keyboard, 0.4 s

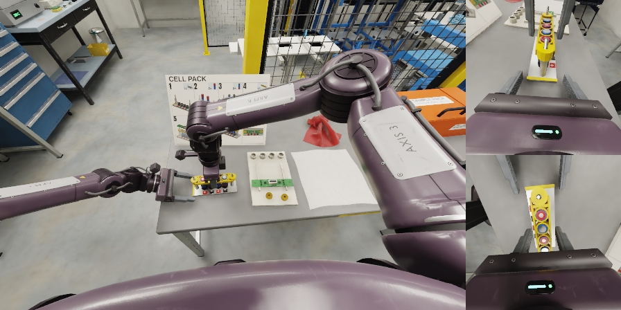R -68 552 311, 0 100 0, -10 0 99, 48. L -156 604 299, 88 46 9, 11 0 -99, 84. Base. Head -6 53. Camera 623, 0 80 60, 100 0 0

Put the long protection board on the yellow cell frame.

R> r4 s1
